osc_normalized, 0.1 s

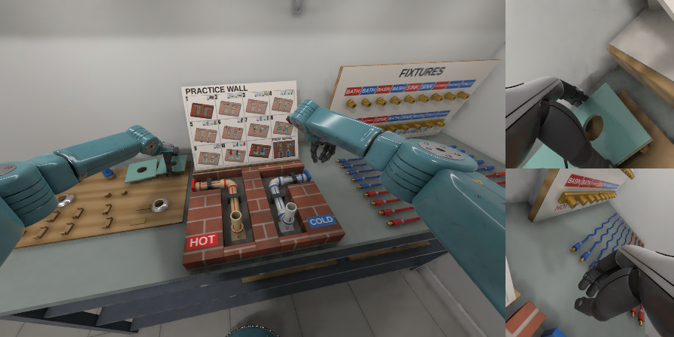R 646 -252 98, -1 -3 -100, 28 -96 2, 11, tips 16 34 124, 24 60 125, 7 60 125. L 696 341 30, 2 1 -100, -98 -20 -2, 96, tips 15 15 121, 21 -107 124, 4 -107 125. Base. Head 0 43. Camera 155 0 507, 73 0 -68, 0 -100 0

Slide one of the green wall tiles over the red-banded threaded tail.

[0.000, 0.000, 0.000, 0.000, 0.000, 0.000, 0.76, 0.000, 0.000, 0.000, 0.000, 0.000, 0.000, 0.000, 0.000, 0.000, 0.001, 0.000, 0.011, 0.000, 0.000, 0.000, -0.91, 0.000, 0.000, 0.000, 0.000, 0.000, 0.000, 0.000, 0.000, 0.000, 0.000, 0.000, 0.000, 0.000, 0.000]
